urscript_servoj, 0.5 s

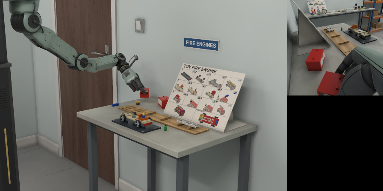R joints -11 48 43 -51 -101 149, 774 -65 69, 46 -40 -79, -65 -76 0, 31, tips 19 22 149, 19 90 150, 8 54 76, -13 51 67. Torso joints 597. Base. Camera -820 -1955 648, 63 74 -24, 76 -65 0
servoj([-0.1966, 0.8369, 0.7557, -0.8830, -1.7596, 2.6072])
rq_move(186)
set_thumb([0.019, 0.022, 0.149])
set_index([0.019, 0.090, 0.150])
set_middle([0.008, 0.054, 0.076])
set_ring([-0.013, 0.051, 0.067])
set_torso([0.597])
set_base([0.000, 0.000, 0.0000])

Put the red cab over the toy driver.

servoj([-0.1978, 0.8377, 0.7652, -0.8848, -1.7669, 2.5999])
rq_move(219)
set_thumb([0.021, 0.043, 0.145])
set_index([0.022, 0.069, 0.146])
set_middle([0.008, 0.053, 0.076])
set_ring([-0.013, 0.052, 0.067])
set_torso([0.637])
